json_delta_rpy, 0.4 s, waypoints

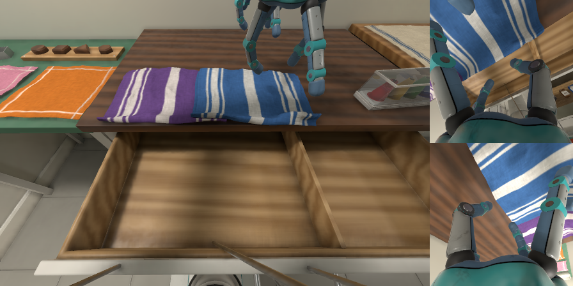R 573 -105 973, -1 1 -100, -21 98 1, 44, tips 0 -29 123, 93 0 111, 0 29 123, -94 0 111. L 391 -105 972, -1 -10 -100, 22 -97 9, 44, tips 0 29 123, 96 0 108, 0 -29 123, -96 0 108. Base. Head -1 56. Camera 148 -1 1094, 56 -1 -83, -1 -100 0

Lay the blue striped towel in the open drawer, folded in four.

{"right": {"position": {"x": 0.0, "y": 0.4, "z": -37.6}, "rotation": {"roll": 0.0, "pitch": -0.1, "yaw": 0.0}, "thumb": {"thumb_x": 0.0, "thumb_y": -0.1, "thumb_z": 0.0}, "index": {"index_x": 2.9, "index_y": 0.0, "index_z": -2.8}, "middle": {"middle_x": 0.0, "middle_y": 0.3, "middle_z": -0.1}, "ring": {"ring_x": -2.9, "ring_y": 0.0, "ring_z": -2.9}}, "left": {"position": {"x": 0.0, "y": 0.3, "z": -38.9}, "thumb": {"thumb_x": 0.0, "thumb_y": 0.1, "thumb_z": 0.0}, "index": {"index_x": -0.4, "index_y": 0.0, "index_z": 0.4}, "middle": {"middle_x": 0.0, "middle_y": -0.4, "middle_z": 0.0}, "ring": {"ring_x": -0.1, "ring_y": 0.0, "ring_z": -0.1}}, "base": {"forward": 0.2, "left": 0.0, "turn_left": 0.0}}
